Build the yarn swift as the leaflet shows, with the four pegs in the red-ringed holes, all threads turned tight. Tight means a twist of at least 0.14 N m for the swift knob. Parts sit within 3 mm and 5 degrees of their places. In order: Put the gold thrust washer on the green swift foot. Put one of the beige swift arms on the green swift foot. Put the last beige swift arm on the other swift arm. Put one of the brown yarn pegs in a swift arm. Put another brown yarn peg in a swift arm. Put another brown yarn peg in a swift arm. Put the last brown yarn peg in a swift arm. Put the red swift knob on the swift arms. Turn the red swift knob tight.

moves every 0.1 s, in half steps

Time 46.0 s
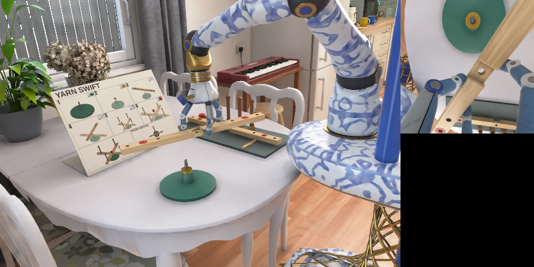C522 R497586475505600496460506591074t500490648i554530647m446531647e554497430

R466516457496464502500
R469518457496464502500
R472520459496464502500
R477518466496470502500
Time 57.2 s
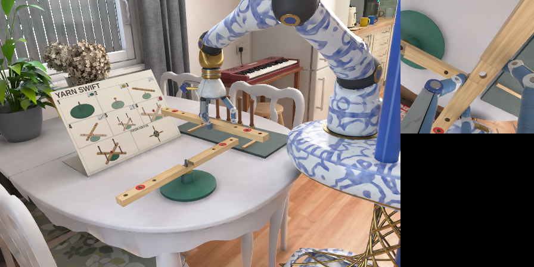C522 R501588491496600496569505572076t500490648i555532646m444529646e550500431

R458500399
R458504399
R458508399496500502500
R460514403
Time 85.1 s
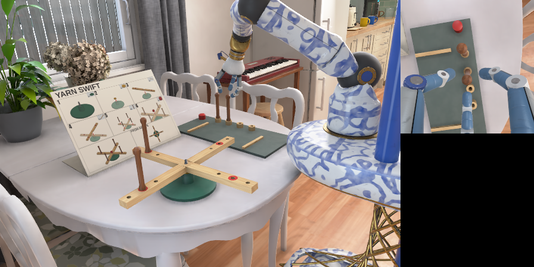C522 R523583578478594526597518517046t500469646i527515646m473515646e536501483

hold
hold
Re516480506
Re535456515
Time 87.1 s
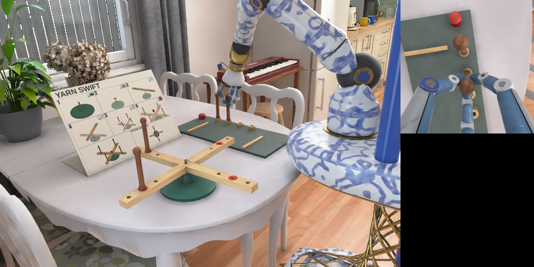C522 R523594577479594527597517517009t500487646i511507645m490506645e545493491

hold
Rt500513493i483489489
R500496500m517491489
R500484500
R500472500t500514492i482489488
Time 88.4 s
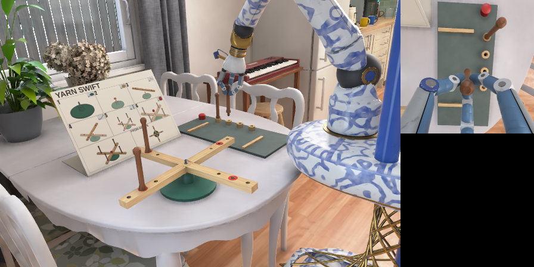C522 R521577553478595522592513538008t500488645i510507645m490506645e558478472

R495482394497472495500
R493484393497472495500
R493486393497470495500
R495488391497470495500
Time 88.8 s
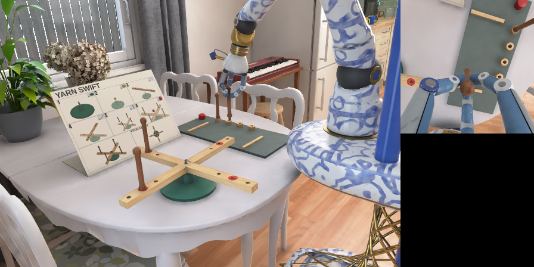C522 R520574533477596516583511554008t500488645i510507645m490506645e572472461

R495488391497472495500
R495490391495472496500
R493490393497470497500
R493492393497470497500
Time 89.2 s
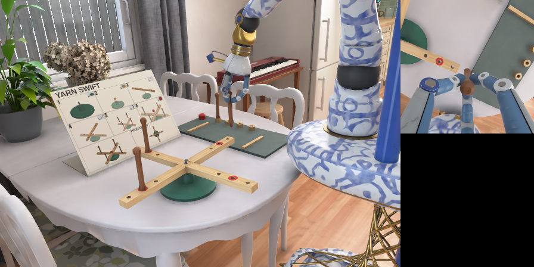C522 R519571509477597510570510571008t500488645i510507645m490506645e585469453

R493492390497470497500
R495494391497470497500
R495494391497470500500e543496487
R495496391497472500500e543490506
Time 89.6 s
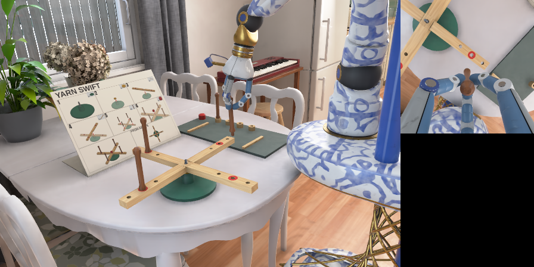C522 R517569482476597503550509586008t500488645i510507645m490506645e594469446

R496498393497472500500i477485482m522488484e535490515
R493498393497470500500e525496508
R492500391496470502500
R493504393496470502500
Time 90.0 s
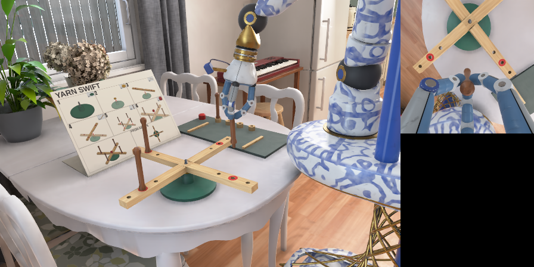C522 R516569458476597497531511595008t500488645i510507645m490506645e600468446

R493508396497472503500e500500503
R493512406497474503500e493500502
R495512427497480503500e489500504
R495510451497486503500
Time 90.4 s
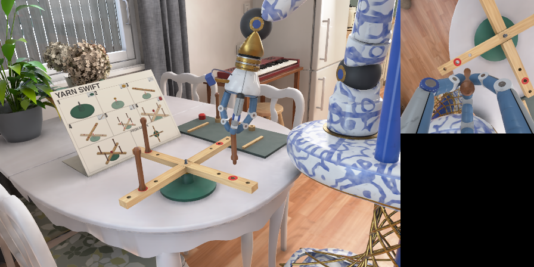C522 R515572440476597493514511598008t500488645i510507645m490506645e600469445

R498504475
hold
R500500500
hold
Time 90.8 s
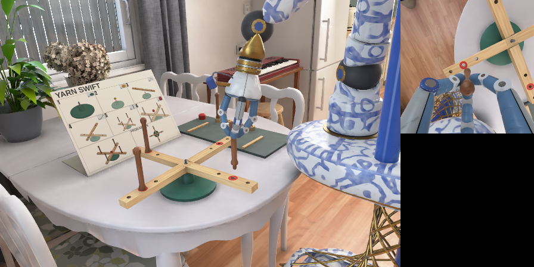C522 R515573435475596491510512599008t500488645i510507645m490506645e599469445

R497502497498498499500
R492506488497498497500e483502501
R487512481496500499500e478504494
R491514486e481504494
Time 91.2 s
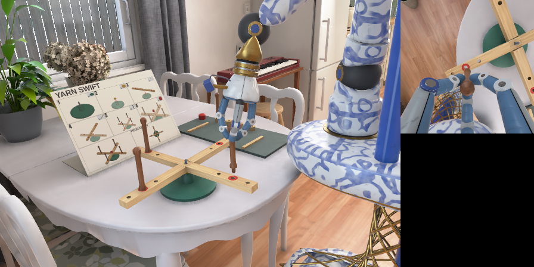C522 R513574433476597489509514599008t500488645i510507645m490506645e596469444

R495514493e487502499
R498512499
R500512500
R503518500
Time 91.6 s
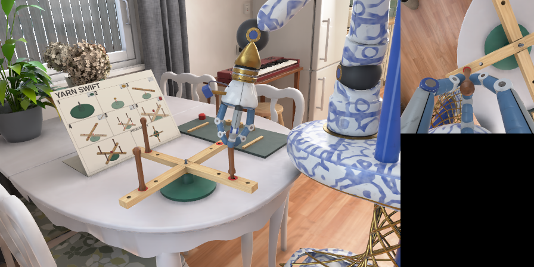C522 R512577432476596488509514599008t500488645i510507645m490506645e594470444

R503522500502500501500e490502499
R503520497500500503500
R504518498500500503500
hold
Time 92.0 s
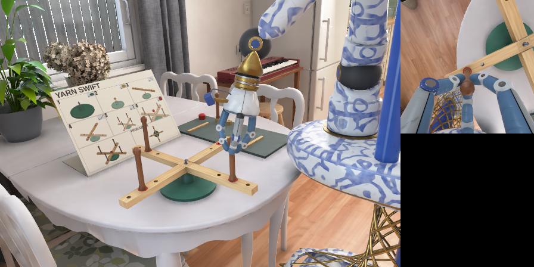C522 R513582431475596489509514599008t500488645i510507645m490506645e592470443

R500502500i477484482m522489485
hold
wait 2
R500498500t500512493i484489489m515492491
Rt500503499i496497498m504498498
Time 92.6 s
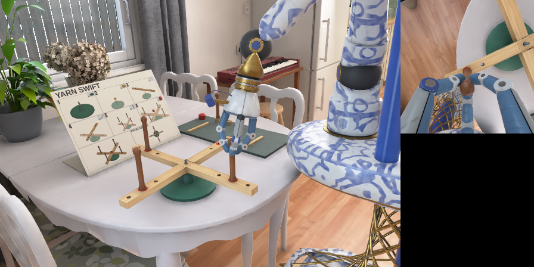C522 R513582431475596489509514599009t500487645i511506645m490506645e592470443

R500498500t500499500i501500500m499500500
R500496500t500499500i501501500m499501500
R500496500t500499499i501501499m499501499
R500492500t500498499i501501499m498501499
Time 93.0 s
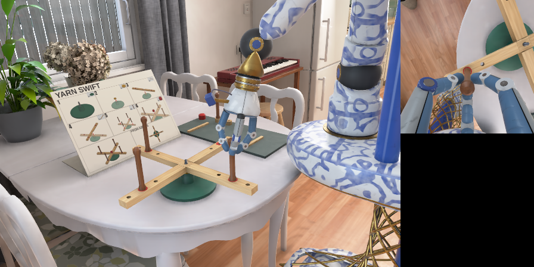C522 R513582431475596489509514599013t500485646i513508646m488507646e592470443

R500476500t500493500i506503500m493504500
R500460503t500486501i512506501m487507501
R501446511501502498500t500487501i513507501m487507501
R499442526501508498500t500491501i509505501m491505501
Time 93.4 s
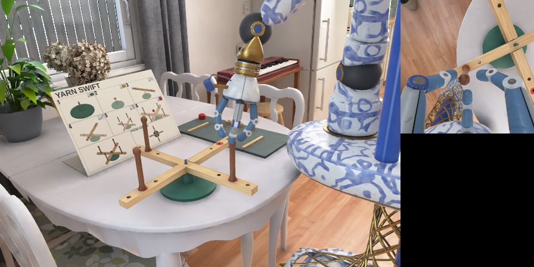C522 R513572433475596489510514599040t500472646i524514646m477514646e597468447

R499458558501516498500
R500478588501522496500
R498488602501524496500
R498492605503524497500
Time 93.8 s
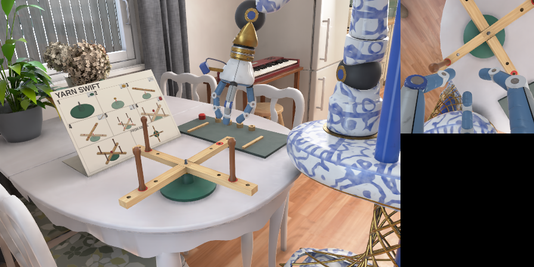C522 R513567452475597493526513596045t500469647i526515646m474515646e599466456

R500496606504526498500e497496521
R501500605504526498500m499500500e491496522
R500502606501526498500e487498523
R498504605503526500500e484498531
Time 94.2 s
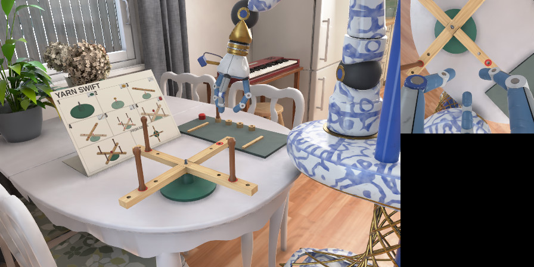C522 R512567475476597499544512589045t500469647i526515646m473515646e597465462

R498504605503526500500e480500523
R498504605503526500500e472504499
R498508605504526501500
R498510605504526501500
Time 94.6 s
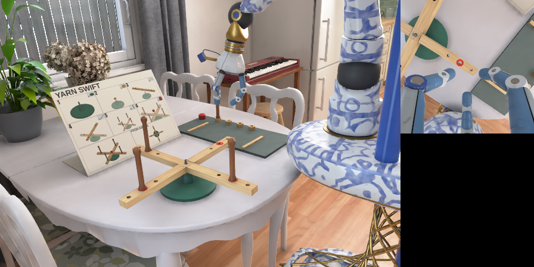C522 R512568499476597505561511579045t500469647i526515646m473515646e591466464

R498510605503526500500
R497510604503524503500
R498510605503524503500
R498510605503526503500e437520520
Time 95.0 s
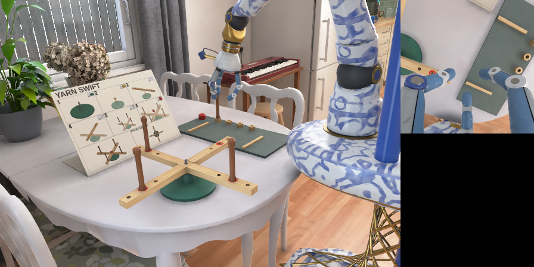C522 R512571522477597510574511566046t500469647i526515646m473515646e577470463

R498512602503526503500
R499512603503526503500
R498514605503524505500
R498514605503524505500
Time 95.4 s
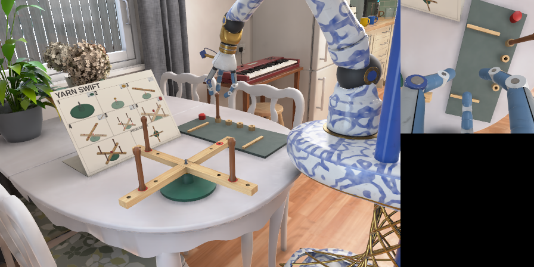C522 R511574545477596515585512551046t500469647i526515646m473515646e562476470

R499514603505526504500e451534550
R498516602503526505500
R499516603505524507500e451544553
R499518603505524507500e448552550
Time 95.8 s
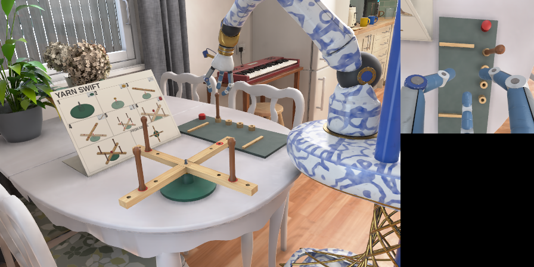C522 R511578568478595521593514534046t500469647i526515646m473515646e551485482

R498520597505524507500e449560549
R499520592503522505500e456560550
R497516572503518505500
R497512548503512505500
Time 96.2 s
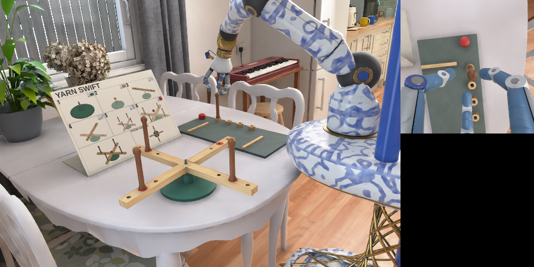C522 R511582586478594525597517520046t500469647i526515646m473515646e542497493

R499504523503506503500
hold
hold
R500498500
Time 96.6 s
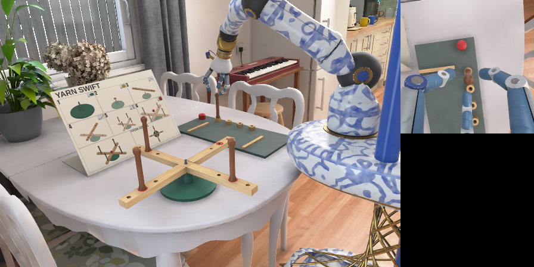C522 R511583587478594526597517519046t500469647i526515646m473515646e541499495

hold
hold
R501514498502502501500t500506500i496497500m504498500
R504530498t500511500i491495500m509495500e489516498
R504538501t500512500i490494500m510495500e480528498
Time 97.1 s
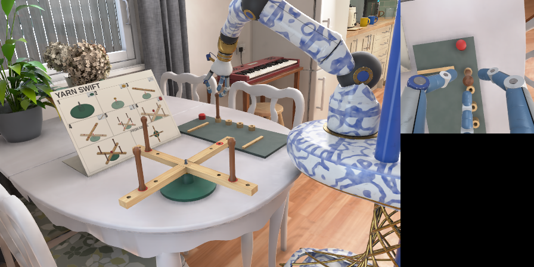C522 R511586587478594527597518518037t500475647i523513647m476513646e540500495

R502538501t500512500i490494500m510494500
R500534500t500505500i491495500m510495500
R501528498t500505500i495498500m504498500
R500516500t500503500i496498500m504498500
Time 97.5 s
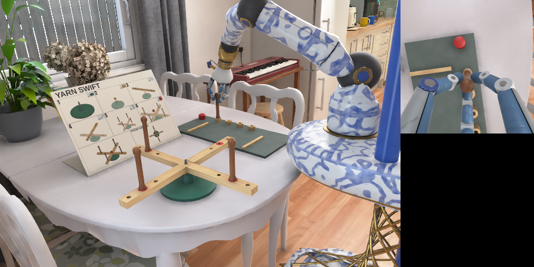C522 R512593588478594527597518518014t500485647i513507647m487508647e537505496

Rt500507497i493496496m507496496
Rt500513493i484490490m516490490
Rt500516490i480488485m520488486
Rt500514492i482490488m517490489
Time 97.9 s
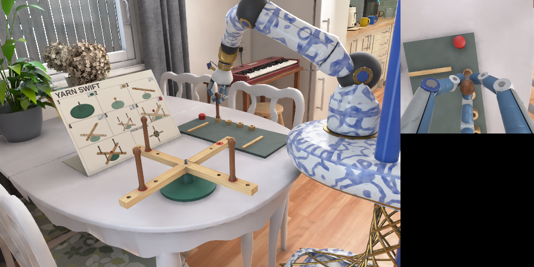C522 R512594588478594527597518518009t500488646i511506646m489506645e537505496

hold
Rt500515491i480488486m519489487
Rt500516491m520489486
hold
R500498500t500517491i479487485m520488486
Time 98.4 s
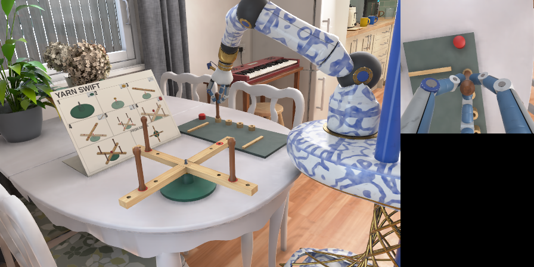C522 R512594588478594527597518518009t500488645i511507646m489506645e537505496

R500488500
R500474500
R500462500
R500456494t500516491i480488486m520489487
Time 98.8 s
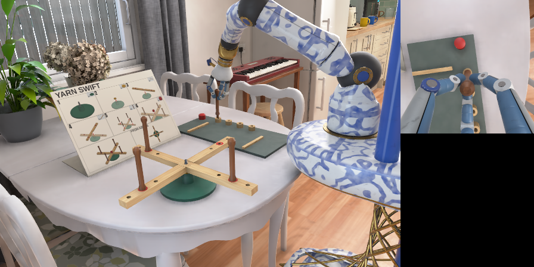C522 R512590588478594527597518518009t500488646i511506646m489506645e538503495

R501454472498494499500
R501454445500488497500t500515491m519489487
R498458418498482496500
R498466402497478495500
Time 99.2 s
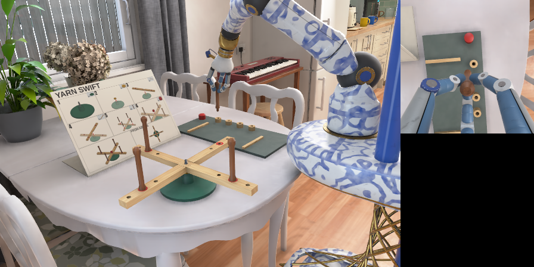C522 R512580579477594526596517524009t500488646i511507646m489506645e541495485

R498472394497476495500
R497476391498476496500e542452428
R497480391498476496500e550454432
R499484390495476496500t500516491i479487485m520489487
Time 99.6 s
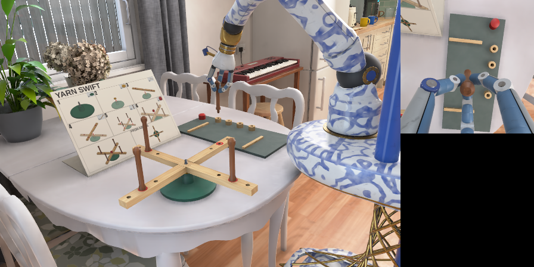C522 R511574553475595521589514542009t500488645i511507646m489506645e551484468

R499486390495478496500
R499488390497478495500
R497490388498476496500
R497494391497476497500
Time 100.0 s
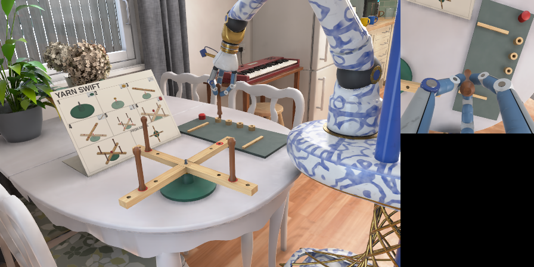C522 R511571532474595516582513555009t500488645i511506646m489507645e563477455

R497498391497476497500
R499502390497476497500
R499506392497476497500
R498512400497478497500
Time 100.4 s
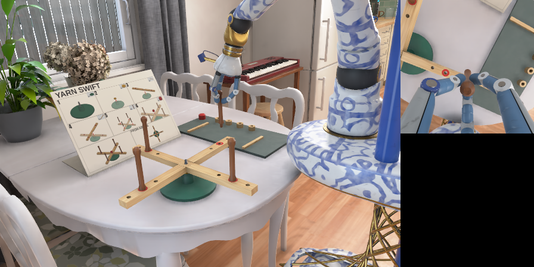C522 R510571508473596510571513569009t500488645i511506646m489507645e576474445

R499516422498484499500
R499516446498488499500
R500510473
hold
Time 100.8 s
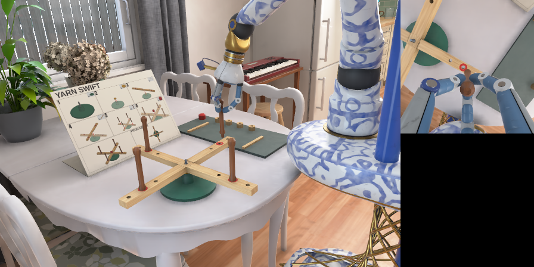C522 R510574492473596507563512576009t500488645i511506646m489507645e580474440

hold
R500498500499498502500
hold
hold
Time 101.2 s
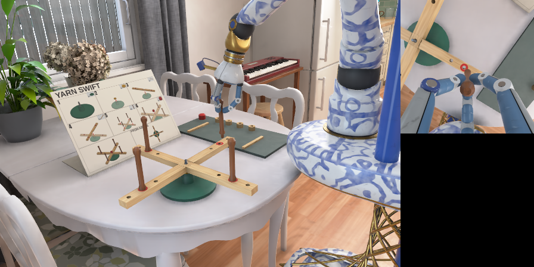C522 R510574492473596506562513577009t500488645i511506646m489507645e580474441

R491508492499502502500
R485518487
R488518489499500502500
R495516496
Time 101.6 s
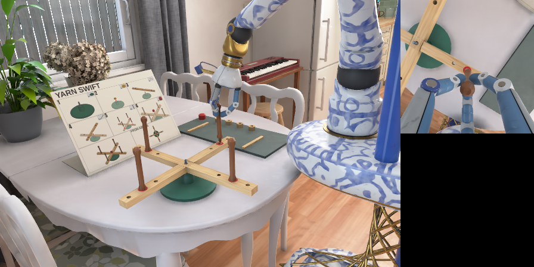C522 R508577490472596505563514576009t500488645i511506646m489507645e578475441

R501514498
R500516500
R500520500
R502520501
